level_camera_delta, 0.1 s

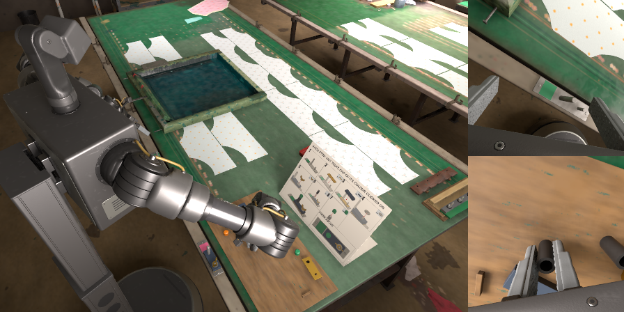R 67 1170 679, 0 100 1, -85 -1 53, 19. L -463 1021 1230, 47 85 24, 71 -20 -67, 110. Base. Camera 1960, 0 70 71, 100 1 0

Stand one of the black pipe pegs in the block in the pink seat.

R500500500500500500481 L500500500 B500500500
